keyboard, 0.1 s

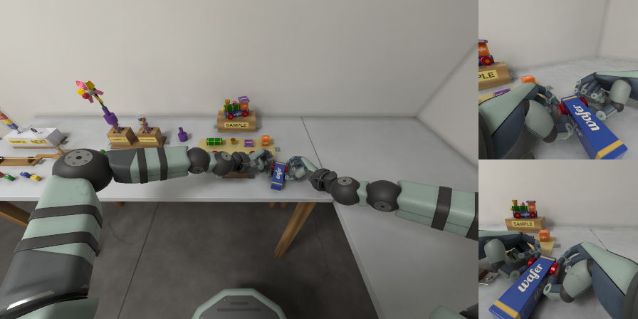R 156 462 383, -73 63 28, 27 -11 96, 13, tips 13 21 91, 15 56 92, 5 37 53, -8 36 48. L 116 462 393, 76 63 -15, -27 10 -96, 13, tips 15 -21 91, 15 -56 91, 6 -38 53, -8 -36 47. Base. Head 0 47. Camera 473, 0 73 68, 100 0 0

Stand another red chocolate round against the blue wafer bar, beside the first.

R> thumb 1 -1 0
